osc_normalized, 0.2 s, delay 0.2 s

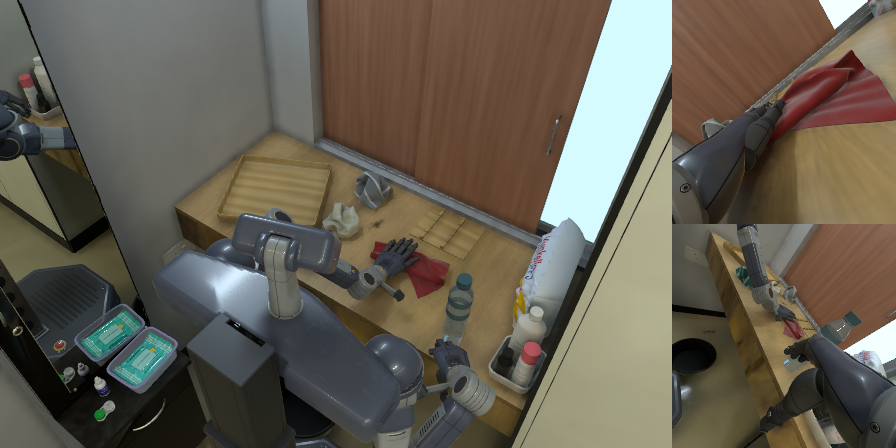R 293 -231 932, 15 15 -98, 71 67 21, 96, tips 15 -12 123, 21 105 125, 4 106 125, -13 107 122, -28 104 102. L 634 87 756, 47 1 -88, -88 -2 -47, 30, tips 56 -104 74, 27 -145 95, 4 -153 102, -18 -145 97, -40 -123 85. Base. Camera -453 -498 2235, 55 43 -72, 60 -80 -1

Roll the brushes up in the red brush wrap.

[0.000, 0.000, 0.000, 0.000, 0.000, 0.000, -1.00, 0.000, 0.000, 0.000, 0.000, 0.000, 0.000, 0.000, 0.000, 0.000, 0.000, 0.000, 0.000, 0.000, 0.000, 0.000, 0.000, 0.000, 0.000, 0.000, 0.000, 0.000, 0.37, 0.000, 0.000, 0.000, 0.000, 0.000, 0.000, 0.000, 0.000, 0.000, 0.000, 0.000, 0.000, 0.000, 0.000, 0.000, 0.000, 0.000, 0.000]
